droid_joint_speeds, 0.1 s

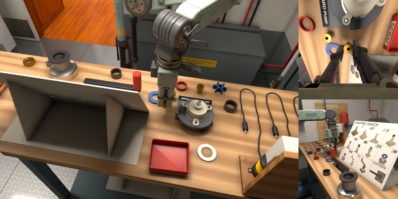R joints -80 109 82 111 69 91 -125, 640 163 68, 0 1 -100, 100 5 0, 22. Torso joints 617. Base. Camera 1083 185 587, -63 -10 -77, -18 98 2

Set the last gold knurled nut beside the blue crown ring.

[-0.04, -0.11, 0.07, 0.08, 0.10, -0.10, 0.12, 1.00, 0.000, 0.000, 0.000, 0.00]
